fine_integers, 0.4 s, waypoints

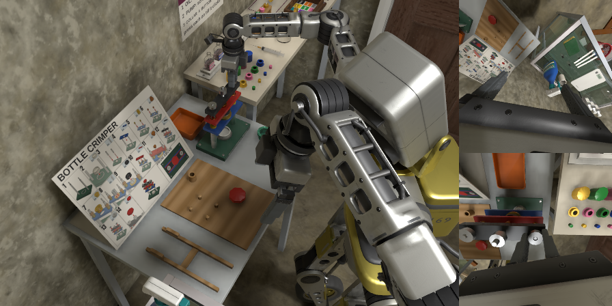R 350 -546 1007, 0 0 -100, -29 -96 0, 27. L 316 119 1349, 29 -1 -96, 0 100 -1, 110. Base. Camera 386 533 1953, -1 -63 -78, -100 3 0
35009,-54603,100686,31045,-4605,-6,2679,31609,11935,134909,-78,28448,-85,11000,0,0,0

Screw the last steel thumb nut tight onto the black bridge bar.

35039,-54536,100622,30595,-7229,-16,1206,31628,11954,134897,-78,28448,-85,11000,-39,-6,3
